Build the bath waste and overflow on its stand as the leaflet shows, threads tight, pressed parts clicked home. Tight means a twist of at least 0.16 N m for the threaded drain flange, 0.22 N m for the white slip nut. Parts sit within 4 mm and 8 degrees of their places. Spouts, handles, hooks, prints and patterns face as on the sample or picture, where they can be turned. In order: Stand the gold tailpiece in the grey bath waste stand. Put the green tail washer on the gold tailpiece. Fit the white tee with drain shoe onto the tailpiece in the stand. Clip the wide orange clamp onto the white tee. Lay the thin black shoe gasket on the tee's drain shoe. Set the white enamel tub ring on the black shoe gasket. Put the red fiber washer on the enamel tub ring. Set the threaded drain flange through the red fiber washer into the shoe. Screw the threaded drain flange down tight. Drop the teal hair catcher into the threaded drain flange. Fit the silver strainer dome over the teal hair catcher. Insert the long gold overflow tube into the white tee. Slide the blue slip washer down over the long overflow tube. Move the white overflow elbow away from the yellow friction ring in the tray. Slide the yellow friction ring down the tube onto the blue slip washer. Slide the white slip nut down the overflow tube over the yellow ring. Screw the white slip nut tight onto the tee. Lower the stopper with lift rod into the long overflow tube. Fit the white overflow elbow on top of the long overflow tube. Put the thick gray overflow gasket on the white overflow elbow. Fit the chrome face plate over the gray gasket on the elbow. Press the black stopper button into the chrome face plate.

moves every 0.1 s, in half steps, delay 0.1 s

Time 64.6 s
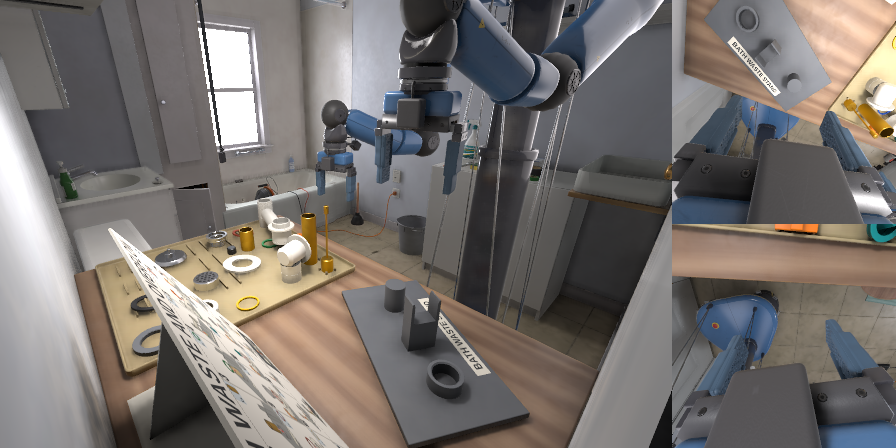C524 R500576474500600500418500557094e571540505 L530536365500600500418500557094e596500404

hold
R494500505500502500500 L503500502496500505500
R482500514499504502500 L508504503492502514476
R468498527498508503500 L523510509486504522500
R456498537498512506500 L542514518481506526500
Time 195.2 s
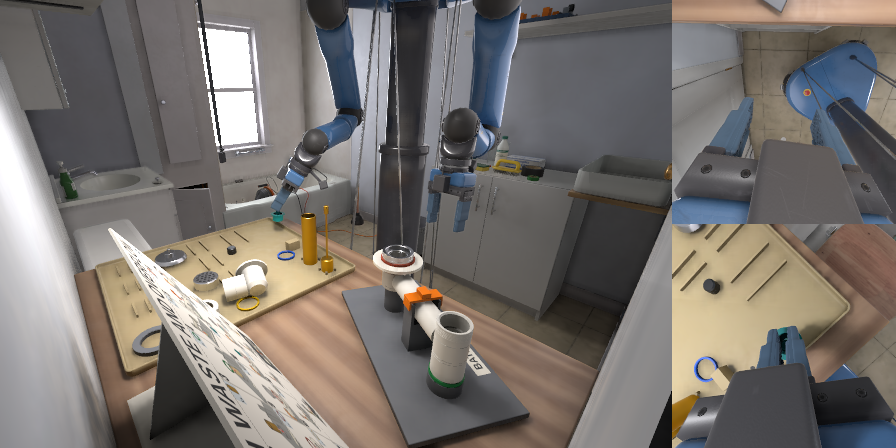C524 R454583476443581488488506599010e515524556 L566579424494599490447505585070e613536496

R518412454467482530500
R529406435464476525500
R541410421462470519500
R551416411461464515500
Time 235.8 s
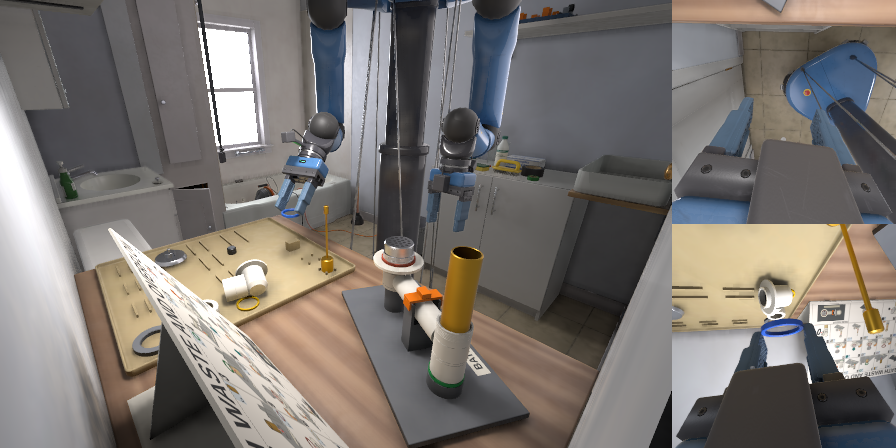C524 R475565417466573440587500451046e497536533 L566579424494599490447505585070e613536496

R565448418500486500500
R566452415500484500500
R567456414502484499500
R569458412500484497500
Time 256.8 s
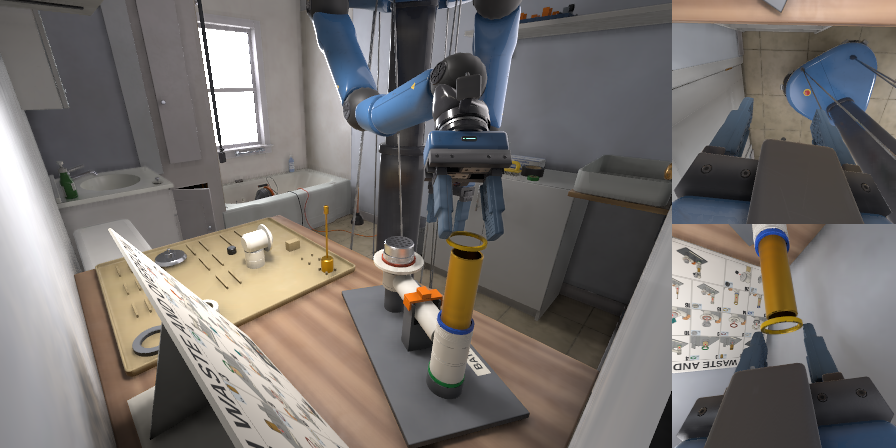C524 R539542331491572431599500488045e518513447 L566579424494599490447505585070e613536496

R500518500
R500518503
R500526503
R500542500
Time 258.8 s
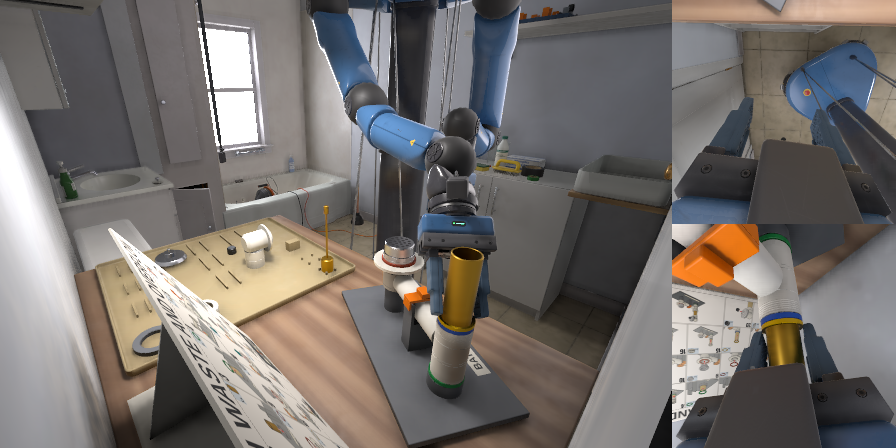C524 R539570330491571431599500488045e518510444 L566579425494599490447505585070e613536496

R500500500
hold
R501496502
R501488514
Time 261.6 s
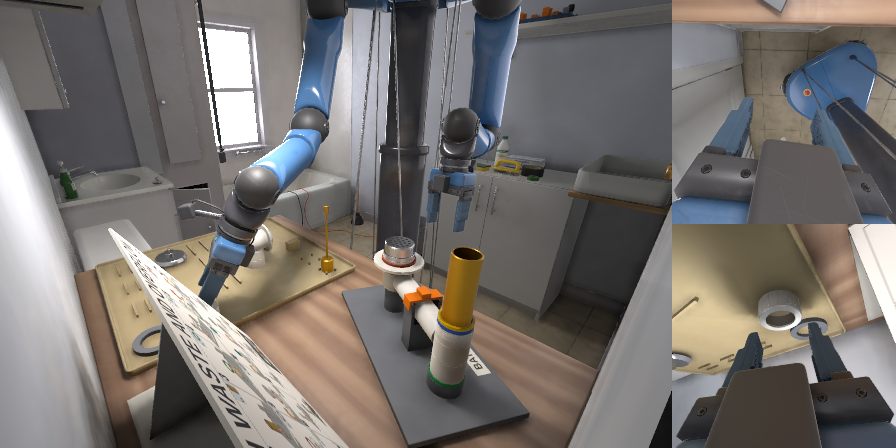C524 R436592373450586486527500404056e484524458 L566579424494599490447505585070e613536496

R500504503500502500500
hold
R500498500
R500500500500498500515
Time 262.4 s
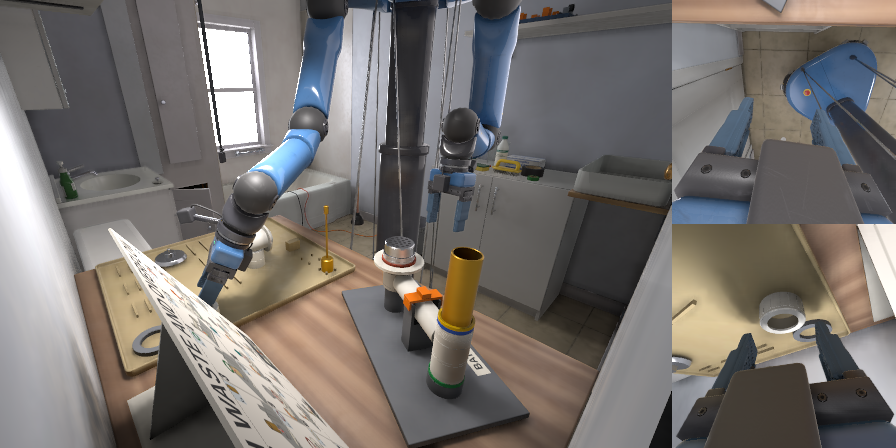C524 R435593374450586486526500403071e483523457 L566579424494599490447505585070e613536496

R500512500
R500524500
R499532498
R499532498
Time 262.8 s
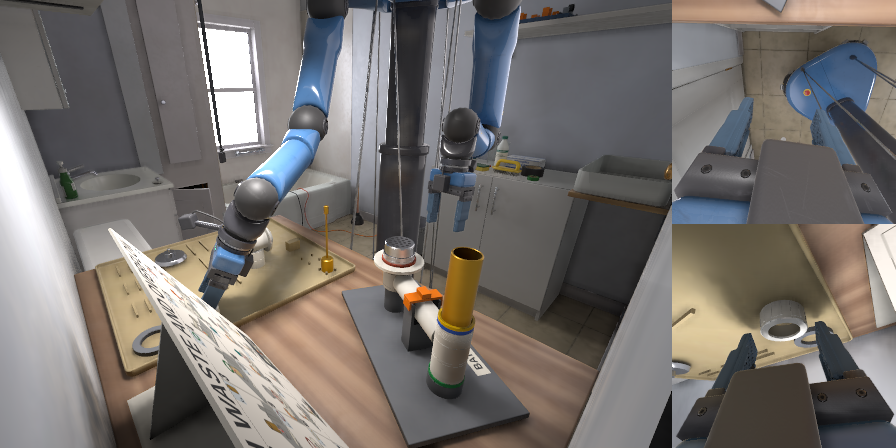C524 R436597374450586487526500403071e483523456 L566579424494599490447505585070e613536496

R500526500
R501516502500500500460
R501508502500500500460
R500502500500500500460
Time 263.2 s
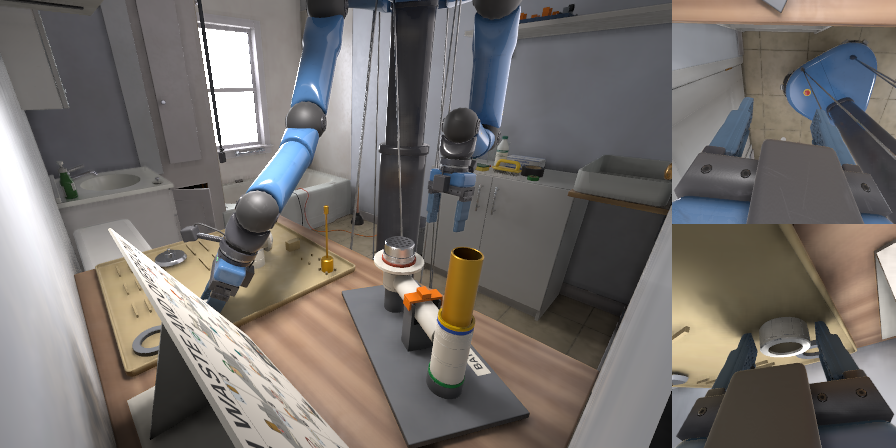C524 R435602374450586487526500403071e482520453 L566579424494599490447505585070e613536496

hold
R500500500500500500460
R500500500500500500490
R500496500500500500490
R500486500500500500490
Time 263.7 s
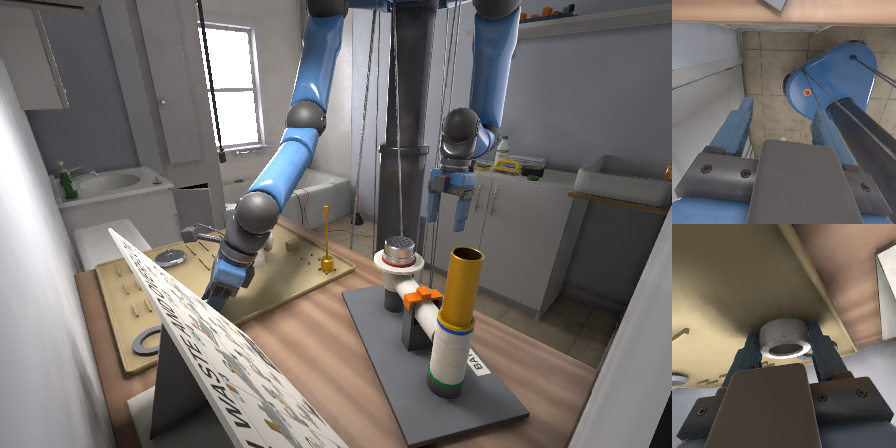C524 R435603374450585487526500403056e482520453 L566579424494599490447505585070e613536496

R500474500499502498500
R501460502495508496500
R503448500488516494500
R506444501479532489500
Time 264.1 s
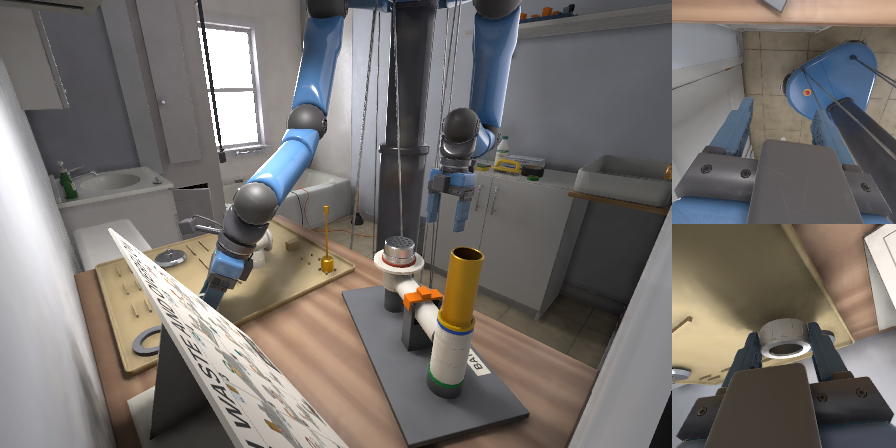C524 R436597374451586486523498403056e483522456 L566579424494599490447505585070e613536496

R506444501472546483500
R507448500470552480500
R507452500469554479500
R508458501469556479500
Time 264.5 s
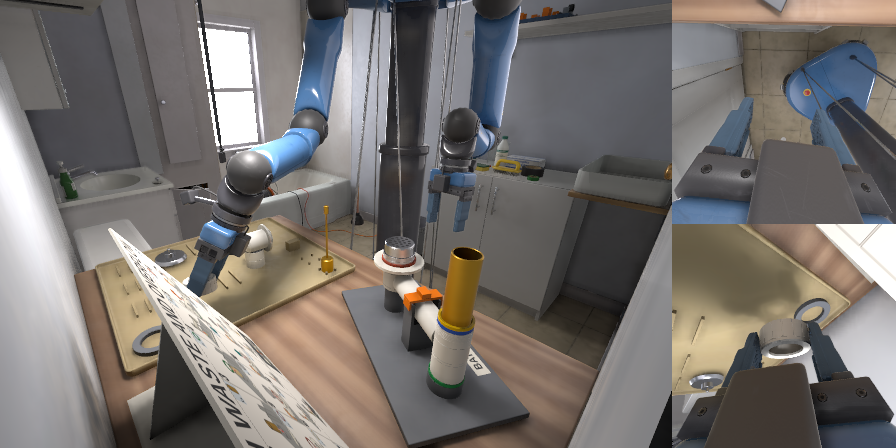C524 R437585374456588484491477403056e483525460 L566579424494599490447505585070e613536496

R508462501470556477500
R509464498471554479500
R509466498473554478500
R508470501475556477500
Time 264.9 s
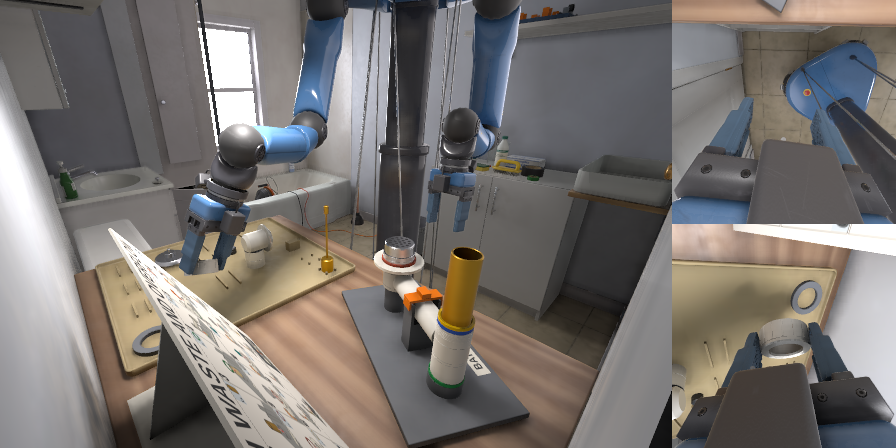C524 R439576374464591480447462424056e483527462 L566579424494599490447505585070e613536496

R508472501476556475500
R510472500476556475500
R510474500478556474500
R511476502479558473500
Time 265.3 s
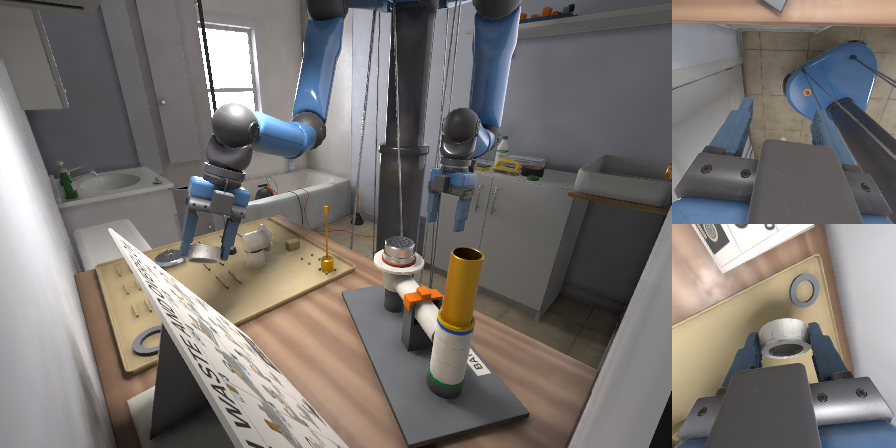C524 R441569374471593476415464462056e482527463 L566579424494599490447505585070e613536496

R511474502479558473500
R510474500479556473500
R510476500482556473500
R511478502485558471500
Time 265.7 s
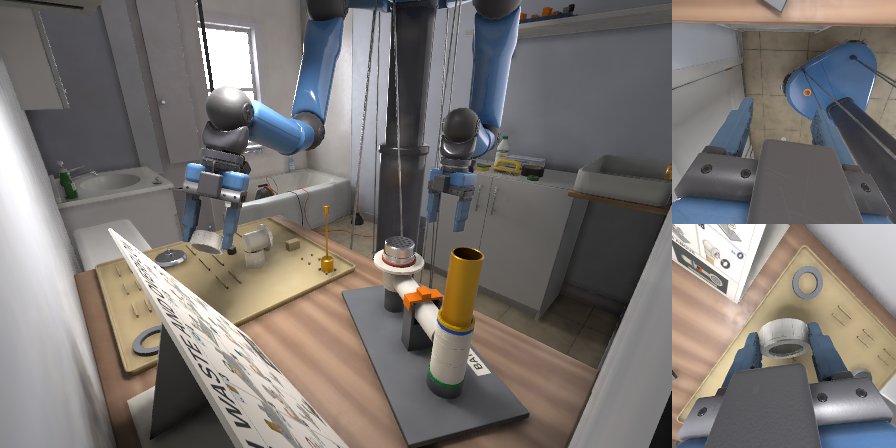C524 R443564374479594472402481508056e481527464 L566579424494599490447505585070e613536496

R511478502485558471500
R513476500485558471500
R514476502487556470500
R514476502489556468500
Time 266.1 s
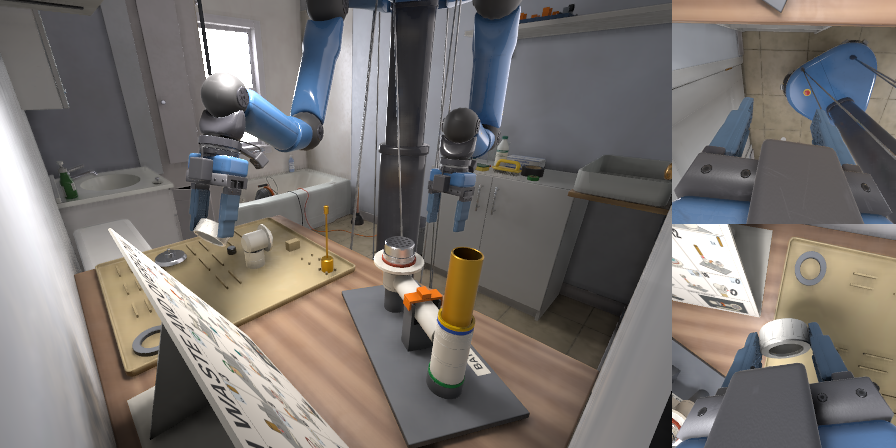C524 R446559374487594468414505551056e480527464 L566579424494599490447505585070e613536496

R516478501490558467500
R516478501490558467500
R516476501493556468500
R517476502495556466500
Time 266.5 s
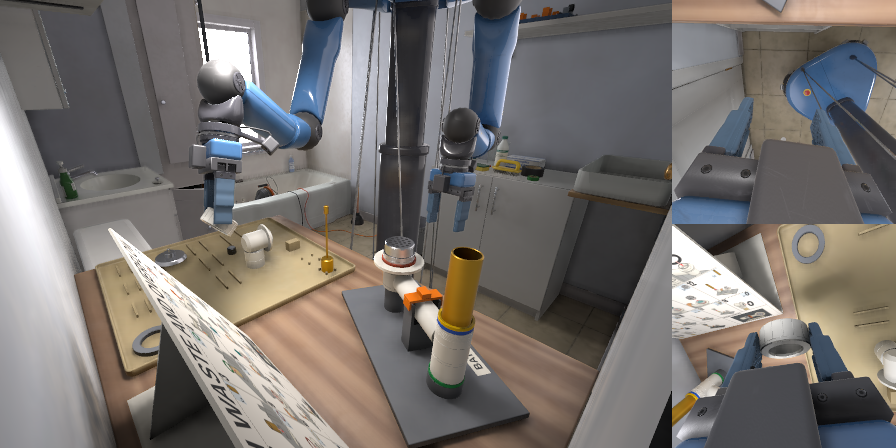C524 R449554374495593464449528581056e479527465 L566579424494599490447505585070e613536496

R517476502495558466500
R520476503496558465500
R522474503496556465500
R525474503499556466500
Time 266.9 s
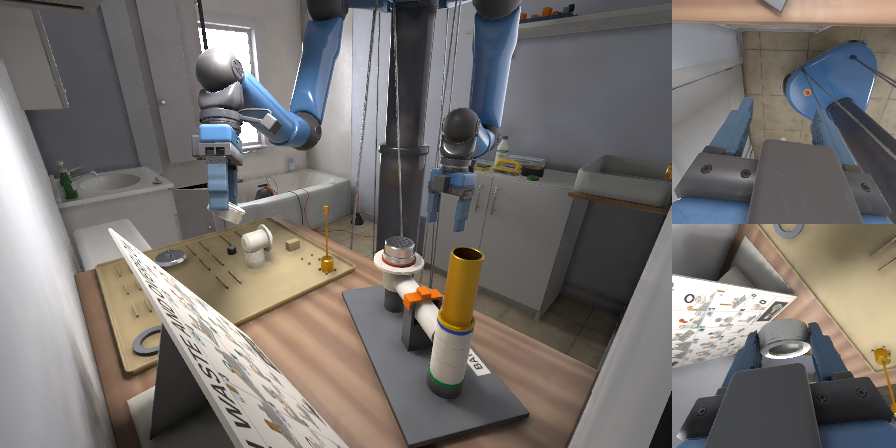C524 R453548375503592461497539592056e479527465 L566579424494599490447505585070e613536496

R526472505501556464500
R528468504501554464500
R531468504502554463500
R532466506502552463500
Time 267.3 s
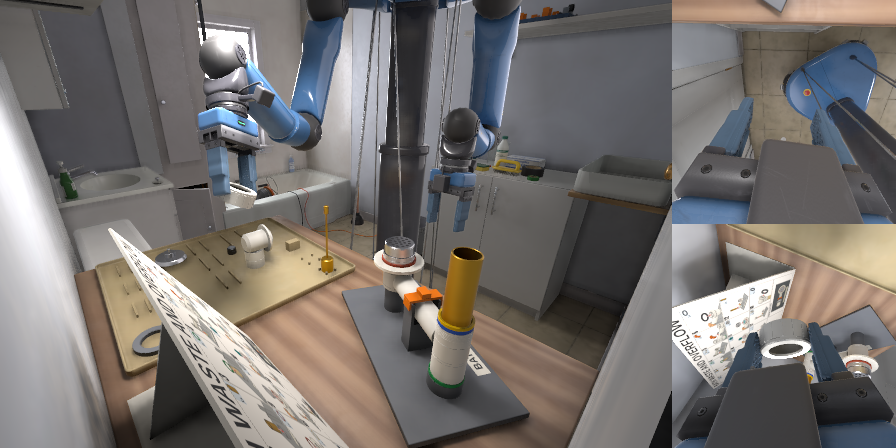C524 R459542376511590458546533582056e479528465 L566579424494599490447505585070e613536496

R531466504503546468500
R524472505503534475500
R515480503502522483500
R508490501501512492500
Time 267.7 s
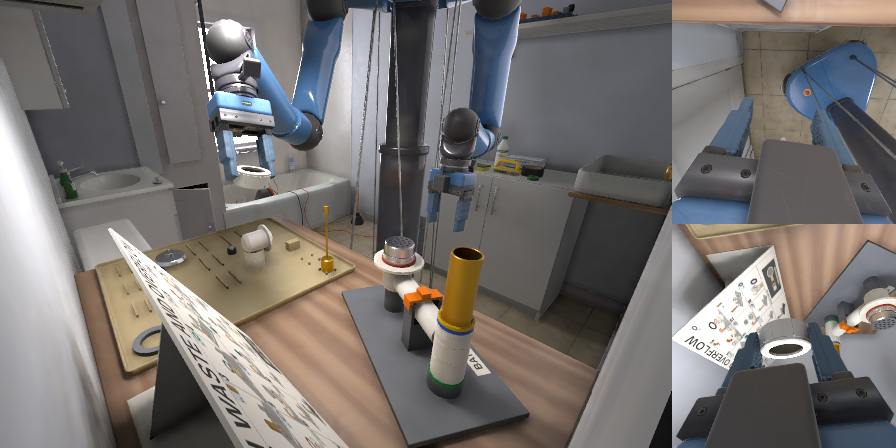C524 R466535377517588455577517562056e480528465 L566579424494599490447505585070e613536496

R502496499
hold
hold
B501501501
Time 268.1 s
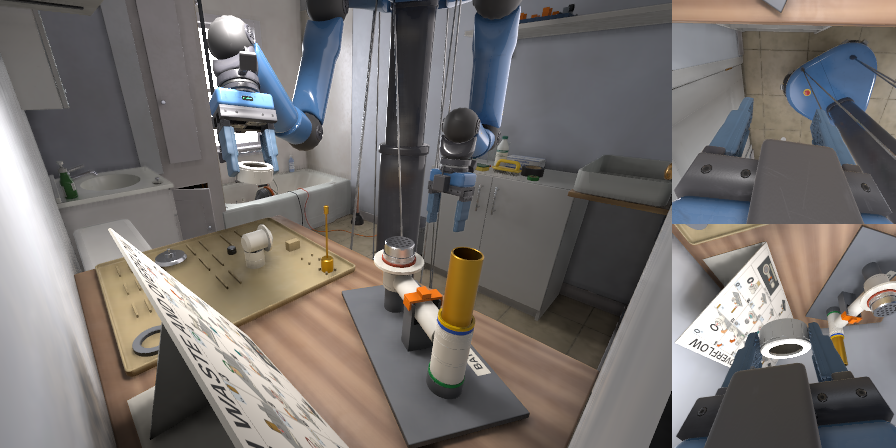C524 R466534377518587454581513557056e480528465 L566579424494599490447505585070e613536496

B504507508
B511518520
R505500496 B518531533
B524541543
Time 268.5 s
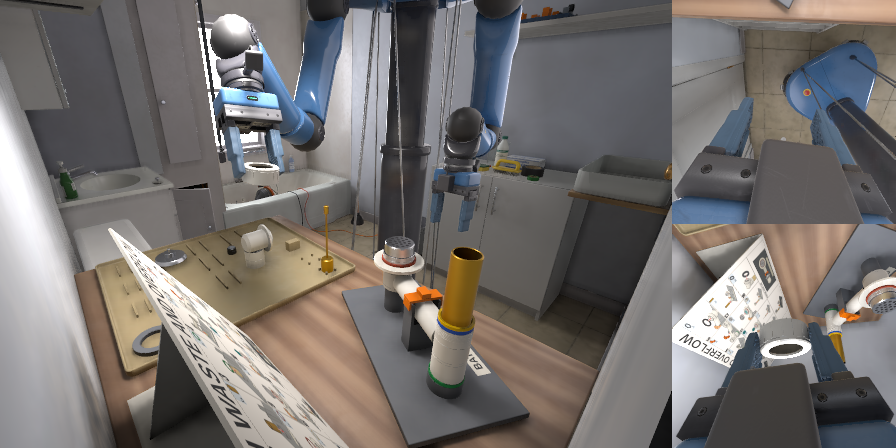C524 R472533372520587454579513560056e483528460 L570578423495599489445506583070e616536495

B527548550
B528551554
B527549554
B525544548
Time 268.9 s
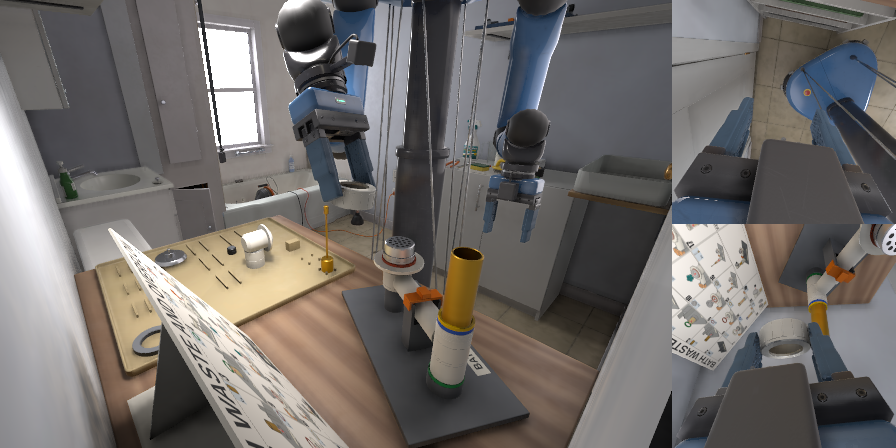C524 R511534343526587459569513571056e508528433 L600579408496599489433505574070e634536487

B520536540
B514525529
B507512515
hold
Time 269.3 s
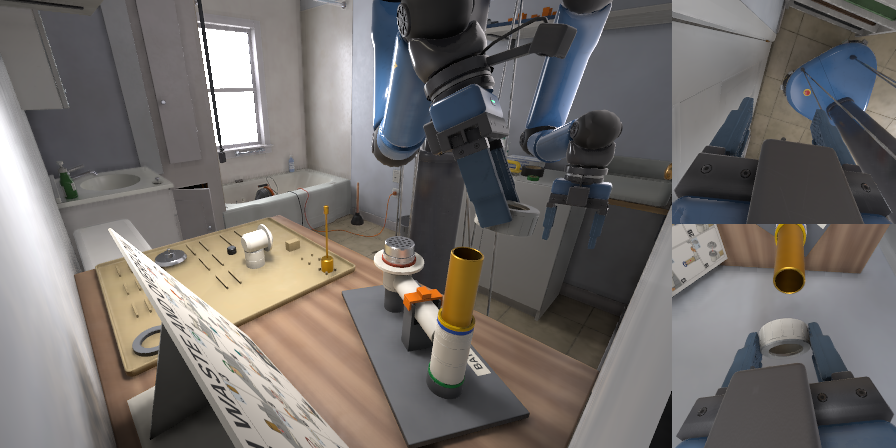C524 R547534325530588462559514579056e532528414 L627579401497599489424505565070e649536484

hold
hold
hold
hold
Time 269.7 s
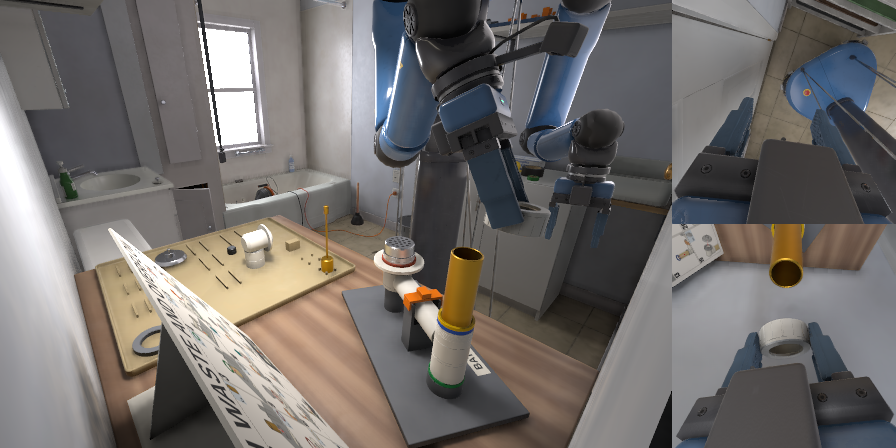C524 R546534326531587462559513580056e532528414 L626579401497599488424506564070e649536484

hold
hold
hold
hold
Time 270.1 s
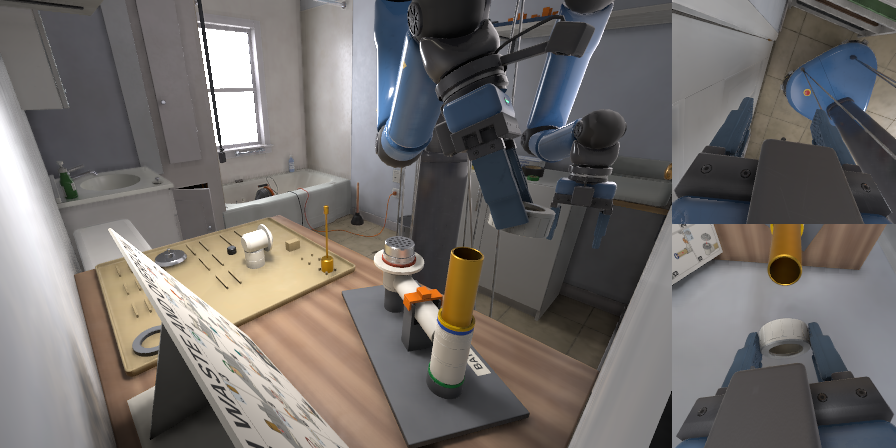C524 R548534325531587462559514580056e533528413 L628579401497599488424505564070e650536484

hold
E492500
E472500
E448500
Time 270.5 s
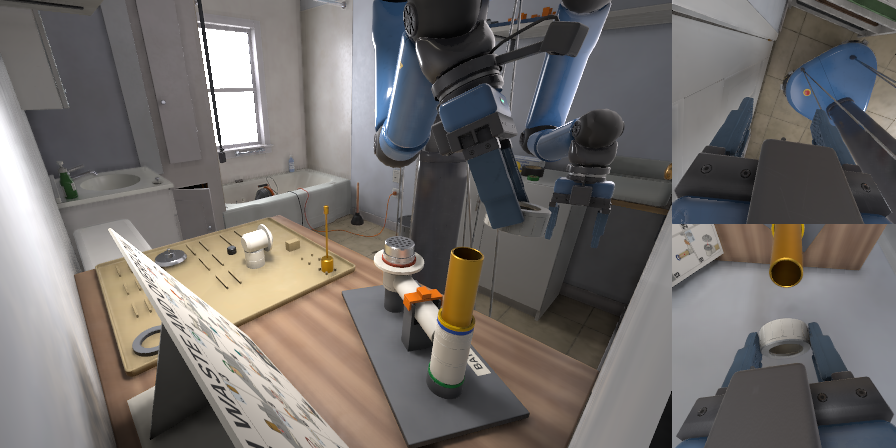C524 R547534325531587462559513580056e532528413 L627579401497599488424505564070e650536484

E438500
E449500
hold
hold
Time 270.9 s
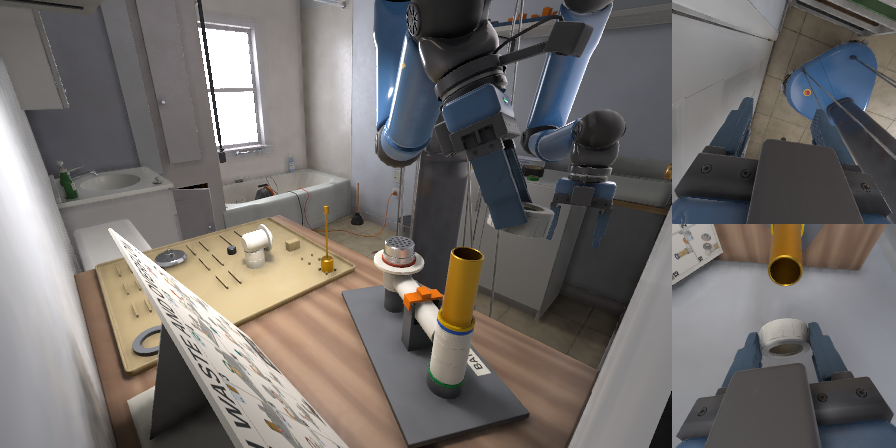C524 R547534325531587462559513580056e533528413 L627579401497599488424505564070e650536484

hold
hold
hold
hold
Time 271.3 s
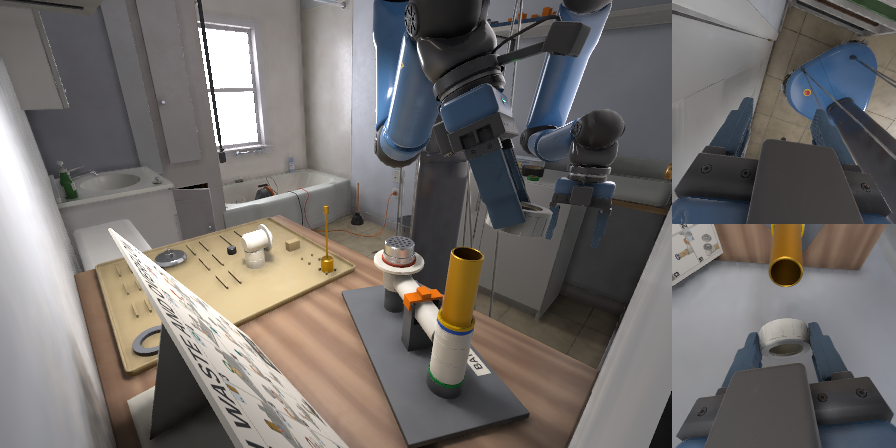C524 R547534325531587462559513580056e532528413 L627579401497599488424505564070e650536484

hold
R497506502502506496500
R495512503504510492500
R495516503506516488500
